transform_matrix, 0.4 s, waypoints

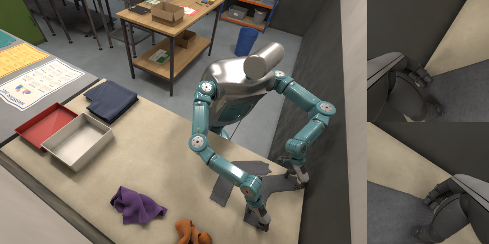R 739 -188 816, 2 0 -100, 95 31 2, 45, tips 15 17 124, 21 76 125, 4 77 125. L 647 95 816, 3 0 -100, -95 -30 -3, 45, tips 15 -17 124, 21 -77 125, 4 -77 125. Base. Camera 752 -605 1684, -57 24 -79, 30 95 7
right matrix: -0.308 0.951 0.023 0.739 0.951 0.308 0.003 -0.188 -0.004 0.023 -1.000 0.816; gripper: 0.045; thumb: 0.015 0.017 0.124; index: 0.021 0.076 0.125; middle: 0.004 0.077 0.125
left matrix: 0.301 -0.953 0.028 0.647 -0.954 -0.301 0.005 0.095 0.004 -0.028 -1.000 0.816; gripper: 0.045; thumb: 0.015 -0.017 0.124; index: 0.021 -0.077 0.125; middle: 0.004 -0.077 0.125
base: 0.000 0.000 0.000

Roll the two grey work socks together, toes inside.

right matrix: -0.308 0.951 0.022 0.739 0.951 0.308 0.002 -0.188 -0.004 0.022 -1.000 0.811; gripper: 0.027; thumb: 0.016 0.034 0.121; index: 0.020 0.067 0.124; middle: 0.004 0.072 0.124
left matrix: 0.301 -0.953 0.027 0.647 -0.954 -0.301 0.005 0.095 0.003 -0.027 -1.000 0.811; gripper: 0.023; thumb: 0.017 -0.036 0.121; index: 0.021 -0.065 0.123; middle: 0.004 -0.070 0.124
